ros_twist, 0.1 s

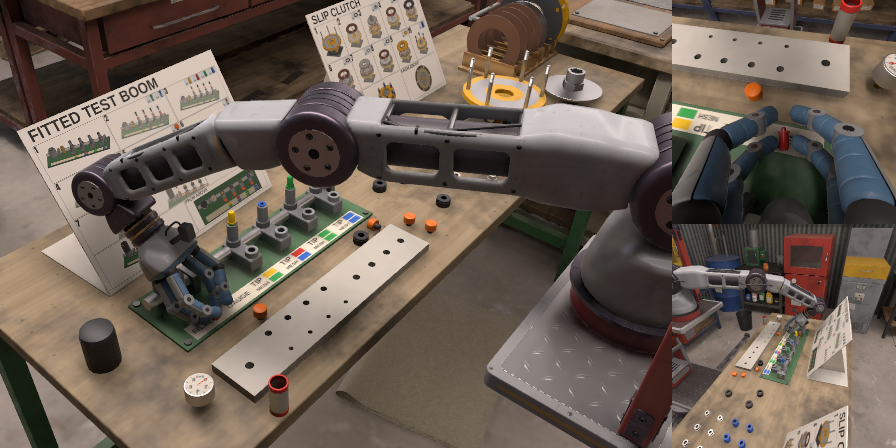R 765 263 833, -69 -16 -70, -22 98 0, 11, tips 18 -13 147, 18 14 147, -18 15 147, -18 -14 147. Base. Camera 162 734 1576, 48 -63 -61, -78 -63 3

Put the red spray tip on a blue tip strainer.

twist: {linear: {x: 0.000, y: 0.000, z: 0.000}, angular: {x: 0.00, y: 0.00, z: 0.00}}
gripper: {position: 0.000}
thumb: {thumb_x: 0.000, thumb_y: 0.055, thumb_z: -0.020}
index: {index_x: 0.000, index_y: -0.063, index_z: -0.020}
middle: {middle_x: 0.000, middle_y: -0.062, middle_z: -0.019}
ring: {ring_x: 0.000, ring_y: 0.072, ring_z: -0.019}
cmd_vel: {linear: {x: 0.000, y: 0.000}, angular: {z: 0.00}}
